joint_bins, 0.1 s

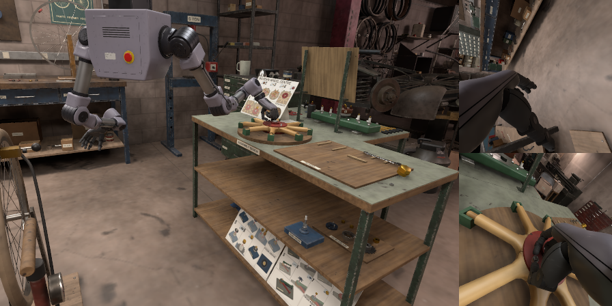R joints 30 16 72 -24 -98 80, 536 -505 863, 0 -2 -100, -3 -100 2, 6, tips 15 31 109, 22 61 109, 5 44 73, -11 40 65, -27 38 58. L joints -20 12 95 -24 -95 69, 189 446 668, -52 1 -85, -22 -97 12, 96, tips 15 12 123, 26 -105 124, 5 -106 125, -16 -106 122, -40 -102 103. Torso joints 433. Base. Camera -1075 -794 1232, 90 29 -33, 32 -95 4

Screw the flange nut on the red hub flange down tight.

118 134 143 143 143 96 16 128 128 128 128 128 128 128 128 128 128 128 128 128 128 128 128 128 128 128 128 128 255 128 128 128 128 128 128 128 128 128 128 128 128 128 128 128 128 128 128 128
